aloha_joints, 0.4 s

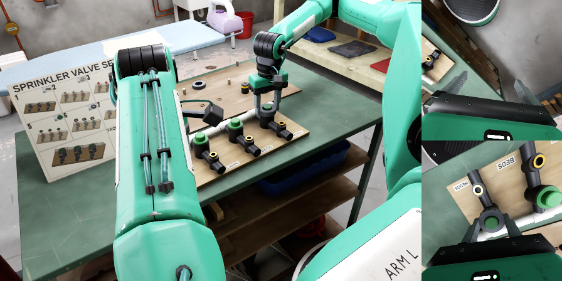R joints 90 57 -97 128 -94 84 -59, 447 -235 84, 0 0 -100, 77 63 1, 55. L joints 103 59 -86 116 102 -100 58, 500 286 240, 0 0 -100, 0 100 0, 110. Torso joints 520. Base. Camera 255 620 629, 34 -72 -61, -93 -37 -8
[1.795, 1.031, -1.508, 2.017, 1.787, -1.748, 1.010, 1.00, 1.577, 1.003, -1.688, 2.232, -1.643, 1.474, -1.024, 0.50, 0.520, 0.000, 0.000, 0.000]

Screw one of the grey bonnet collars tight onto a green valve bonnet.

[1.796, 1.031, -1.507, 2.017, 1.788, -1.750, 1.010, 1.00, 1.581, 1.002, -1.692, 2.234, -1.646, 1.476, -0.176, 0.43, 0.519, 0.000, 0.000, 0.000]
